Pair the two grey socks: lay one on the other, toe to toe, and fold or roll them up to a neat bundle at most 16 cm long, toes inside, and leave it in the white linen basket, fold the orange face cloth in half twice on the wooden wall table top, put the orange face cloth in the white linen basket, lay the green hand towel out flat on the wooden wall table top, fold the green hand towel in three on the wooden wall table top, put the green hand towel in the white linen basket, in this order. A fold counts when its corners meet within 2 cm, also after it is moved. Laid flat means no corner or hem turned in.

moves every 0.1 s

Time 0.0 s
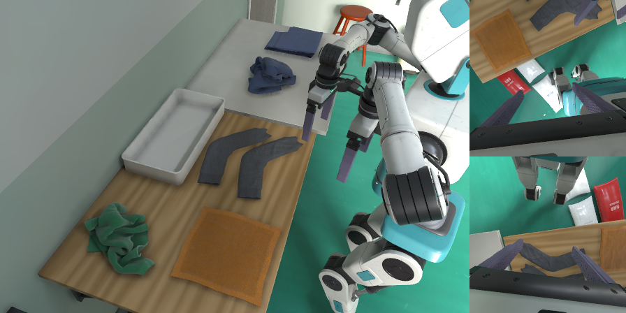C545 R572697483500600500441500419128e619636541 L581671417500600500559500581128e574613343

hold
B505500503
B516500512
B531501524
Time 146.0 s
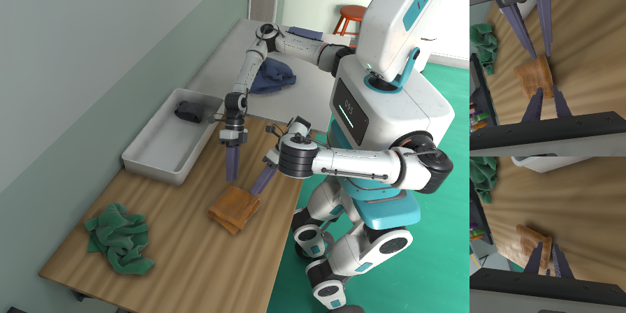C545 R503738463499583444546550574026e534656563 L524738447457586473555548568033e540649397

R481487518518501488500 L504492478511510474500
R479492515517501489500 L499501471511511474500
R482495512514500491500 L496506470511510477500
R486497510511500493500 L495506474509508483500
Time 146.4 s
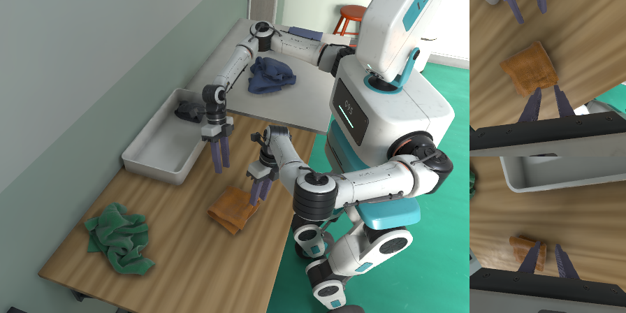C545 R494733469513593467553522582039e527650551 L524737436490599494577511563034e546649369

R490499507508501495500 L497504483506506489500
L499502492
R499500501501500500500 L499501498500501499500
hold
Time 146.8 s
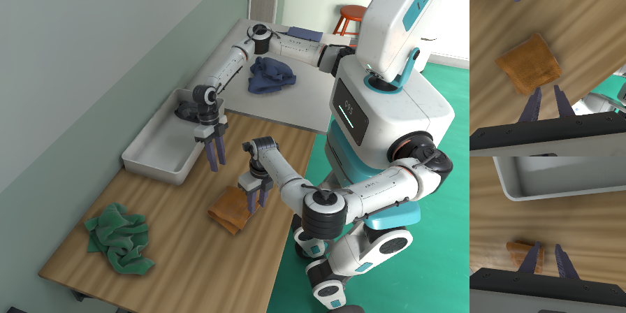C545 R492733471517595474554513583039e525649546 L523738431500600501581499559034e549652362

R500500500
L498502501498499502518
L492507503496496505500
L488513504495495506525
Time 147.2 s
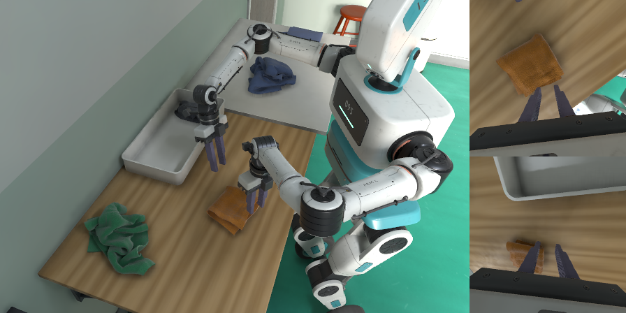C545 R492733471517595474554513583039e525649546 L522739432497600498579504561035e547652365

L491520504496496505500
L494522502498497503500
L498520500
L499515500500500501507
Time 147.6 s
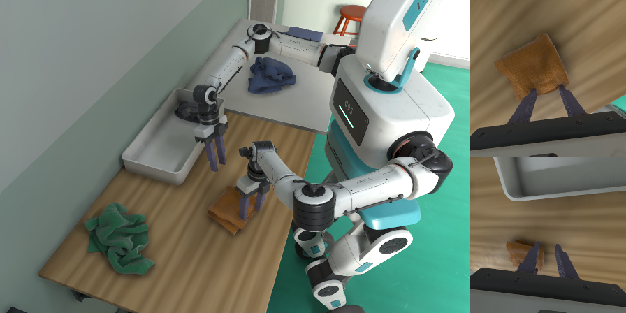C545 R492733471517595474554513583039e525649546 L519748433493600493576510564059e545656369

L498508499
L498505498501500499509
L497506497
L497506497501500499508
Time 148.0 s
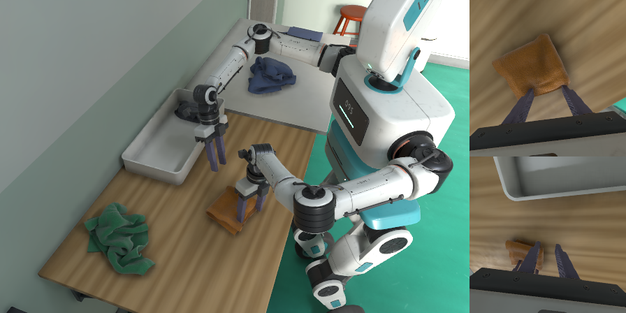C545 R492733471517595474554513583039e525649546 L518749432493600495576509564073e546657369

L496505496500500499500
L497505496500500499509
L496505495
L498506497500500499500
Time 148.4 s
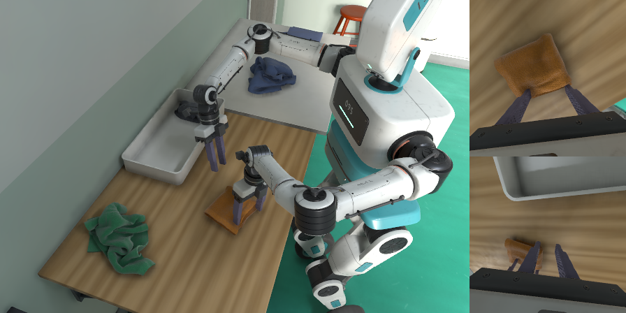C545 R492733471517595474554513583039e525649546 L517749431494600496576507564089e546657368

L498505497
L498504496
hold
hold
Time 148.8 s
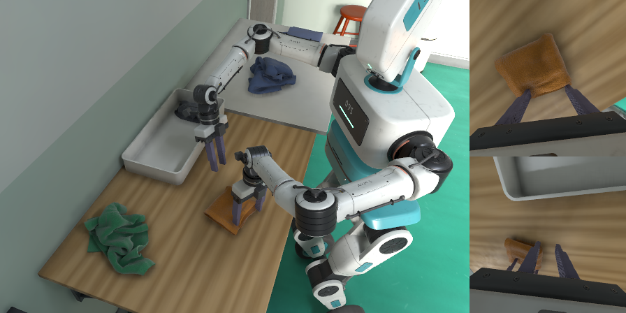C545 R492733471517595474554513583039e525649546 L516749431495600496577506564089e546657367

hold
L499497498
L499490498
L499484498
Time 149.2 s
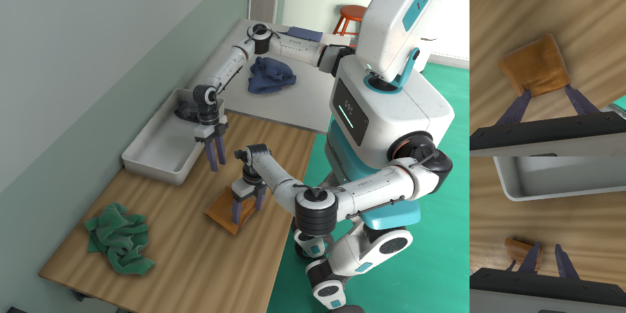C545 R492733471517595474554513583039e525649546 L516746430495600496576507564089e546656367

L500480499
L500480500
L500483501
L500490500
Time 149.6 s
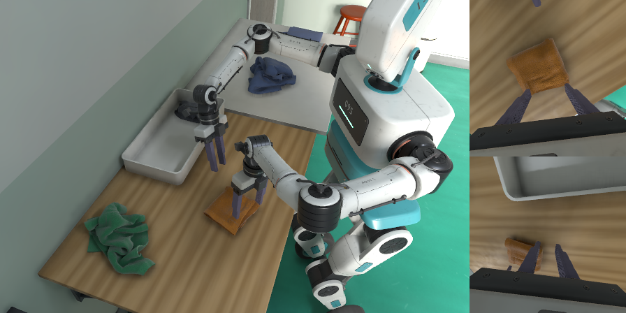C545 R492733471517595474554513583039e525649546 L516738430494600496576507564089e547651366

hold
hold
hold
R499502490502500499500 L497500497502498500493
R498503478504501498500 L494500493505497501480
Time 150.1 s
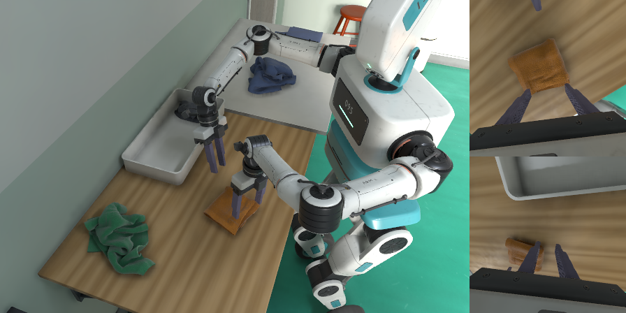C545 R492733468518595475554511583039e524649544 L515738429494600497575506566089e547651365

R496505466506501496500 L490501488509495501500
R494506458508501495500 L489501486511494501467
R494507453509501495500 L487501485512493500500
R494506451509501496500 L487501485513493500483
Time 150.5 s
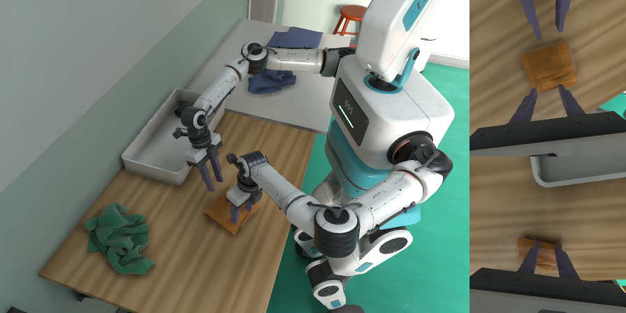C545 R489736449525596487556497583039e519652519 L510738423493599514569495573047e554654354

R495506452507502498500 L487501485513493500500
R495506455504503502497 L487500486511494500494
R495505464500503505497 L490500489509495500500
R495504474498502506497 L493500492507496500500
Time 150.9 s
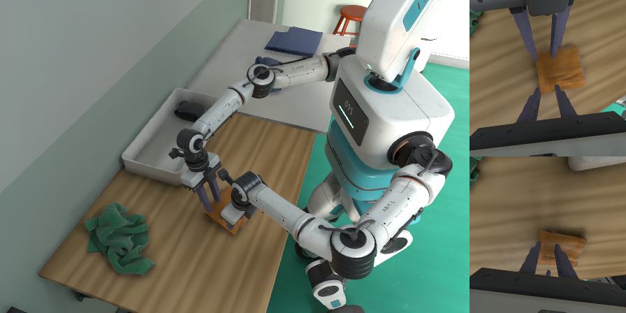C545 R488738432522597491559494581036e523658493 L505738417491595529562483576037e561659345

R496502487 L496501495
hold
R499500500500501501500
hold
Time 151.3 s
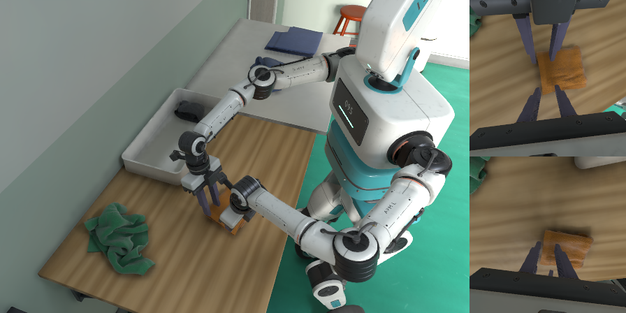C545 R488739429520598490560496580036e523658491 L505738417491595530561482577037e563660343

hold
hold
R500507500499500500500 L500507500
R500514501498500500500 L500514500
R501518501498500500500 L500518500501500499500
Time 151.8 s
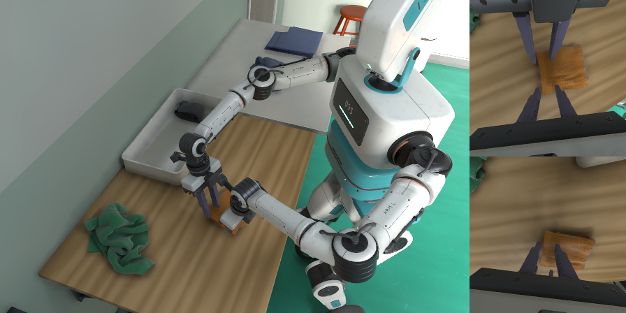C545 R488742429520597488560498580036e523659492 L505742417491595530561482577037e562661344

R501518501498500500500 L500518500501500499497
R500518501498500500500 L500518500
R500516501498500500493 L500515500
R500509501 L500509500
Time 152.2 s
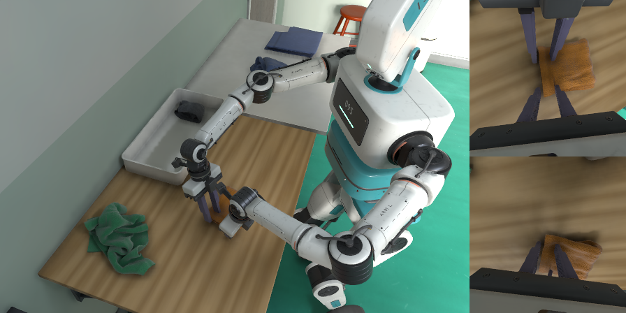C545 R488748430520597485560500580036e523663494 L505749417492595531561480577034e562665345

R501506501500500499488 L500503500500500500490
R501507502 L501503501
R502506503500500499466 L502502503500500500490
R502506503 L503502504500500500490
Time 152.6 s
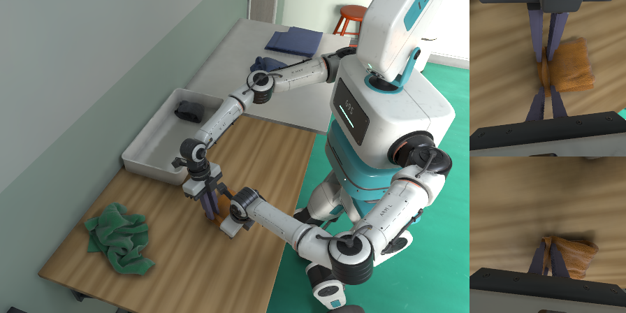C545 R489748431522597486560498580008e523664494 L505749417491595531561481577015e562665345

R502506503500499500500 L503501504500500500493
R503505504 L503500504500500499493e498495501
R504506505 L502500503500500499493e498495501
L501500502e500499500
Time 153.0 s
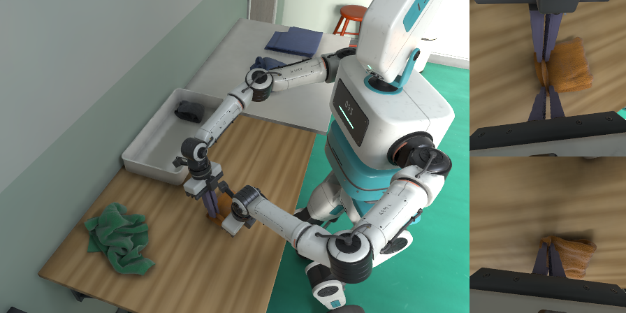C545 R489748431521597485560499580006e522663496 L506749419492595531561480577009e561664345

hold
hold
hold
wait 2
R504494505 L502489503495499504500
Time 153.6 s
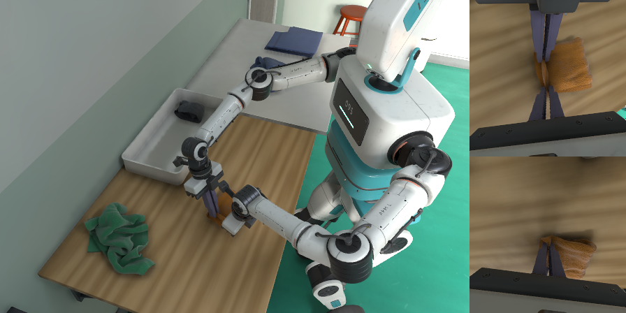C545 R489748432521597485560499580006e522663497 L506749419492595531561480577009e561664345

R506482509500501500500e494480519 L505477507491498507500
R508471512498501501500 L508469511489498508500
R512464515497500502500 L511466514489499508500
R515465519496500503500 L515467519490499507500
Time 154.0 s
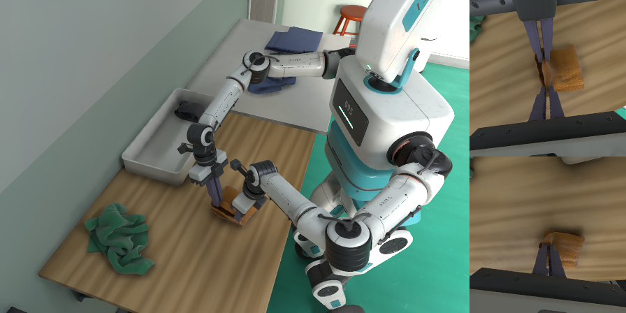C545 R493737437519597483560502580006e519652509 L510737423480597516561499580009e558655348

R518469523495501504500 L518470523492499506500
R521475527494501504500 L521476527493499505500
R524482531493501504500 L524483531494499505500
R525492533493501504500 L525492533494499505500
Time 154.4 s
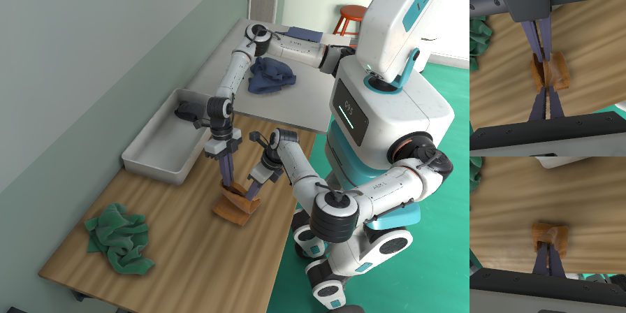C545 R502726449512596474561514578006e522641533 L519726435471596505559514580009e551646359

R526501533494501504500 L525501533494498504500
R525508531494501504500 L524509531494499504500
R523513529495501504500 L523513528495499504500
R520514525496500503500 L520514525496499503500
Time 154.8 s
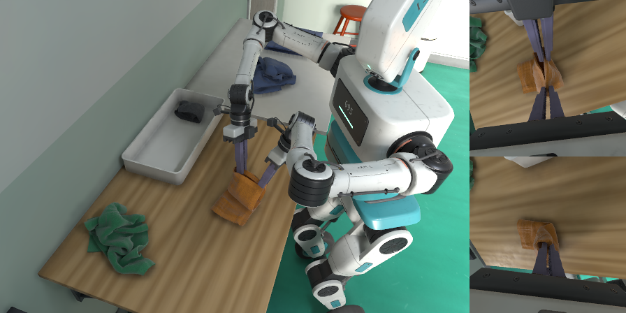C545 R513729463505593465561525575006e530641555 L529729449464593495556525579009e542646380

R516512520496500502500 L516513520496500502500
R509508511 L509508511498500501500
R503503503
L500500500
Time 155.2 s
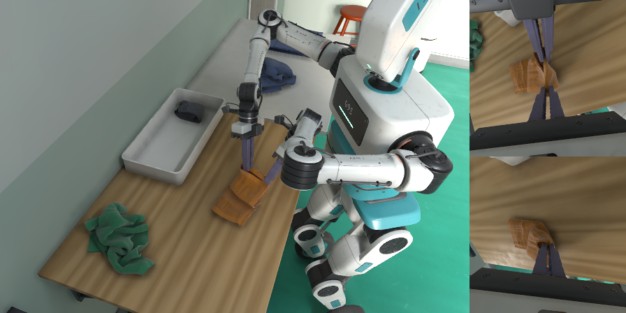C545 R517732468503592461561529574006e534644562 L534732455462592492555529578009e540648391

L500500500
hold
hold
R505498510501500500500 L505498510501500499500
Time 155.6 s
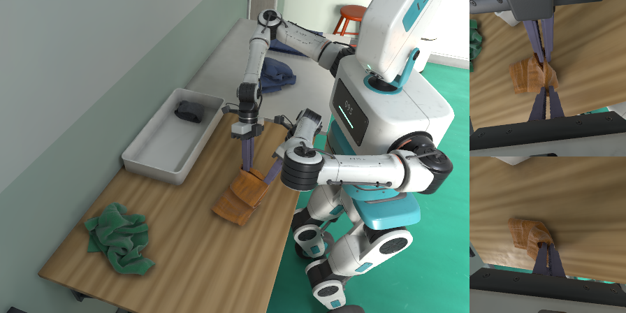C545 R517732468503592461561529574006e534644562 L534732455463592492555529579009e540648391

R510496521502500499500 L510496521502500499500
R513498528503500498500 L514498528502500499500
R515503530e519500520 L515503529502501498500
R514507527501500498500e519503519 L514507527
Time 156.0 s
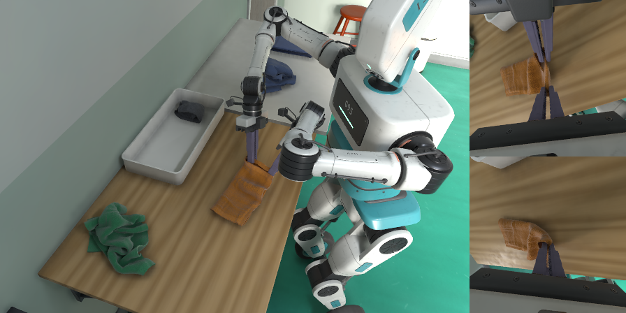C545 R522732479505593465561525575006e541644571 L539732466465593495556525579009e540649400

R511509522 L512509522
R507506513 L506506512
hold
R500500500501499500500 L500500500501500500500
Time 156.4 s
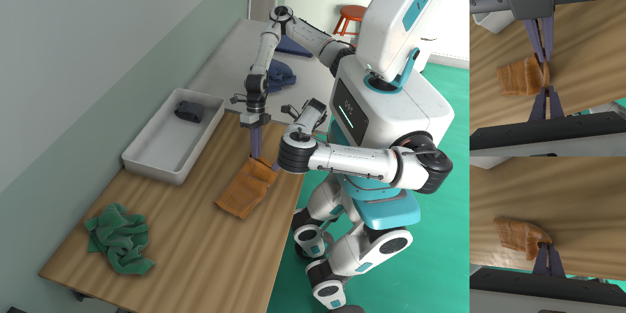C545 R525734485506593465561525575006e546645575 L542734472465593495556525579009e540652407

hold
hold
R491498492502499499500 L492498493502499499500
R481496483503498498500 L483496485503498497500
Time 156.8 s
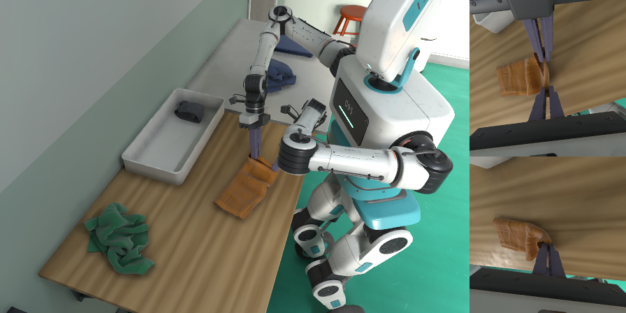C545 R524734484507594466560523576006e544645573 L541734471465594497555523580009e540651404

R475496477505497497500 L476495478505498496500
R473496475506497496500 L474496476505498496500
R473499472506497496500 L475499473506499495500
R475503471507497496500 L476503471507500495500
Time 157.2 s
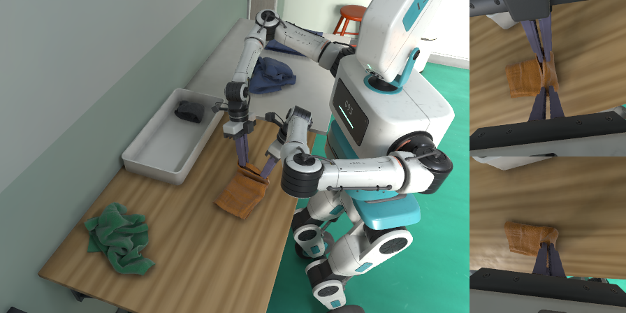C545 R513732473514596475557512581006e530642555 L530732461472596504555513583009e541651385

R477507470508498495500 L478508471508501495500
R478511471508499495500 L479511471508501494500
R480514472507499496500 L480514472507501495500
R481516475506499496500 L482516474507501496500
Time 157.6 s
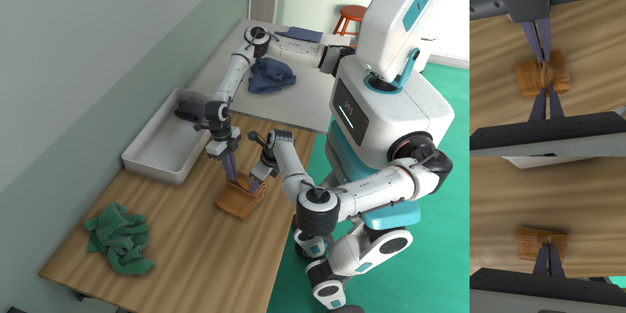C545 R503737460523597488555498583005e521646531 L521737448480597516556498583009e547656365

R483517478505500497500 L484517477505500496500
R485517480504500498500 L486517480504500497500
R488516484 L489517484
R491515488501500500500 L491515488
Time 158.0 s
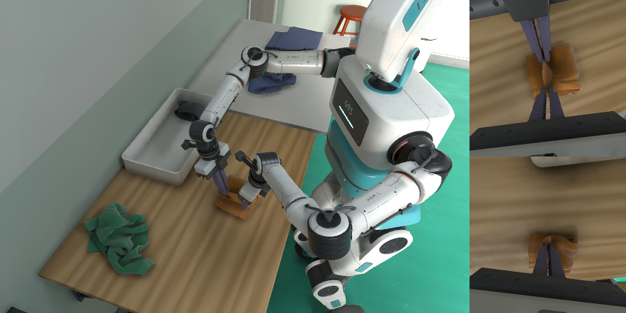C545 R497744451527596494554490583005e519654514 L515744438484596522557490582009e553661356

R495509494 L495509494
hold
L500500500500500500500
hold
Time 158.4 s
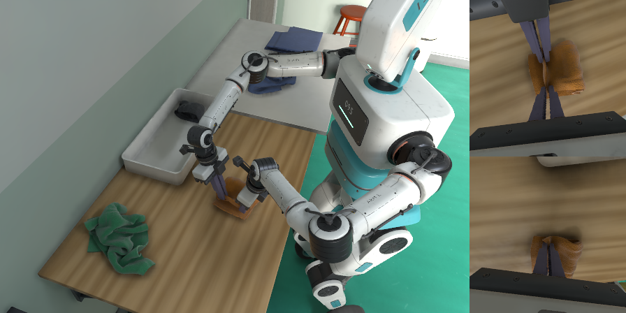C545 R496747449527596494555490583005e519656511 L513747437484596522557490582009e553662355

hold
R502489504499500501500 L503489504499500501500
R505478509498500502500 L506478509498500502500
R509472514497500502500 L510471514497500502500
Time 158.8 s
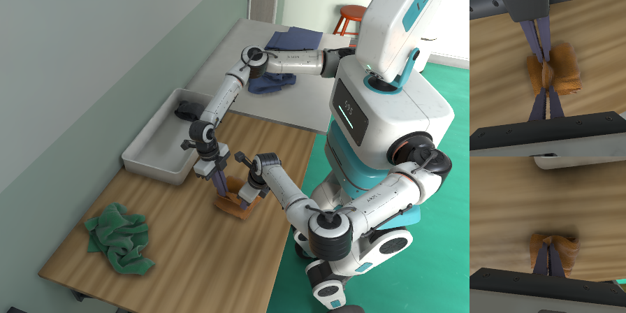C545 R497742451525597492555493583005e519652516 L515742439483596521557492582009e552660356

R513471519497501501500 L513470519496499502500
R517473524497501501500e508474540 L516473524496499502500
R520477528497500501500 L519477528497500502500
R522483531498500501500 L521484531498500501500
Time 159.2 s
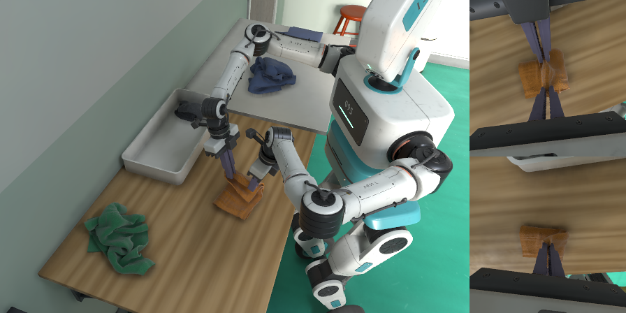C545 R504730461522597487556499583005e522642534 L521730449479597516556499583009e547652365

R522491534499500500500 L522491534
R521499536499500500500 L522498535499500500500
R521505536 L521505535
R520511535 L520512535
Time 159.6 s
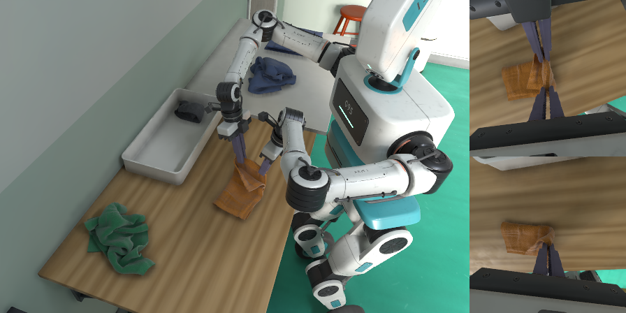C545 R513729477521597485556501583005e529639552 L531729464479597514556500583009e542651381

R518516533 L519517533
R517521530 L517521531
R516524528 L515524528
R513525524 L513525524
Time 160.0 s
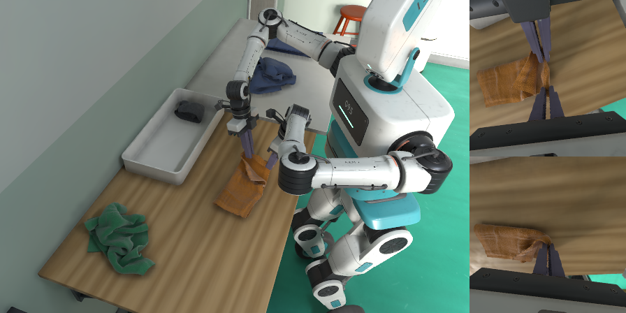C545 R521738491521597485556500583005e535643564 L538738478479597514556500583009e540657396

R511524520 L511524520
R509522516 L509522516
R507520513500500500517e508515511 L507519513501500500513
R503511508 L504511508
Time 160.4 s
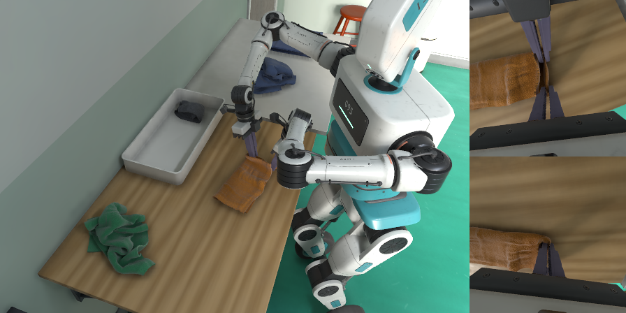C545 R525748498521597485556500583005e539649569 L542747486479597514556500583009e540664405

R501503503
hold
hold
hold
